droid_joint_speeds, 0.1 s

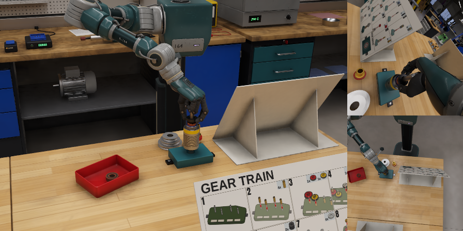R joints 113 46 -124 105 105 -33 -6, 540 -78 1019, 1 -1 -100, 55 84 0, 29, tips 15 23 124, 23 67 125, 7 67 125, -10 43 56, -22 42 51. Torso joints 736. Base. Camera 1736 -422 1583, -89 21 -41, 22 97 1

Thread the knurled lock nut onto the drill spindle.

[0.09, -0.02, -0.05, 0.32, -1.52, -0.21, 2.33, 0.86, 0.000, 0.000, 0.000, 0.000, 0.000, 0.000, 0.000, 0.000, 0.000, 0.000, 0.000, 0.000, 0.000, 0.000, 0.000, -0.002, 0.000, 0.000, 0.00]
